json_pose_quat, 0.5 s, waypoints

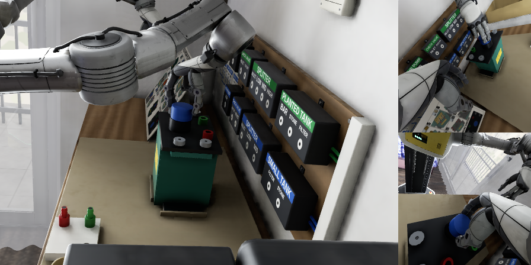R 650 2 269, 1 0 -100, -69 73 -1, 59, tips 12 13 134, 26 88 135, 7 88 136, -11 43 71. L 571 272 315, -7 5 -100, -82 57 9, 44, tips 14 -21 134, 26 -81 136, 6 -80 135, -11 -44 71. Base. Camera 516 -941 623, 18 90 -40, 98 -13 14
{"right": {"position": [0.650, 0.002, 0.269], "rotation": [0.005, -0.370, 0.929, -0.001], "gripper": 0.059, "thumb": [0.012, 0.013, 0.134], "index": [0.026, 0.088, 0.135], "middle": [0.007, 0.088, 0.136], "ring": [-0.011, 0.043, 0.071]}, "left": {"position": [0.571, 0.272, 0.315], "rotation": [0.022, 0.463, -0.885, -0.038], "gripper": 0.044, "thumb": [0.014, -0.021, 0.134], "index": [0.026, -0.081, 0.136], "middle": [0.006, -0.080, 0.135], "ring": [-0.011, -0.044, 0.071]}, "base": [0.000, 0.000, 0.000]}

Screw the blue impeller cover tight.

{"right": {"position": [0.648, 0.002, 0.268], "rotation": [-0.003, -0.424, 0.906, -0.002], "thumb": [0.013, 0.013, 0.134]}, "left": {"position": [0.571, 0.271, 0.316], "thumb": [0.013, -0.020, 0.134]}}
